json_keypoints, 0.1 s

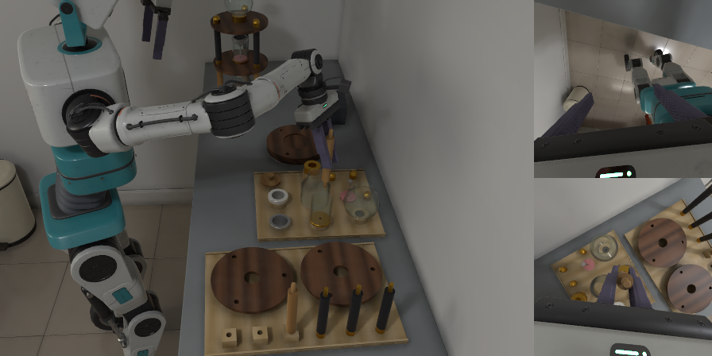R 581 -331 222, 17 -29 -94, -86 -51 0, 21. L 283 251 345, -26 0 -97, 0 -100 0, 128. Base. Camera 18 -1193 984, 32 71 -63, 91 -41 0
{"right": {"points": [560.7, -296.7, 335.0, 598.6, -321.0, 221.9, 563.6, -341.9, 222.0]}, "left": {"points": [314.3, 251.2, 461.1, 283.3, 176.8, 345.4, 282.8, 324.8, 345.1]}, "base": [0.0, 0.0, 0.000]}

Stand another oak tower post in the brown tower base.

{"right": {"points": [560.2, -297.1, 335.3, 595.1, -323.4, 222.3, 566.8, -340.2, 222.3]}, "left": {"points": [314.2, 251.2, 461.1, 283.1, 176.9, 345.4, 282.6, 324.9, 345.2]}, "base": [0.0, 0.0, 0.122]}
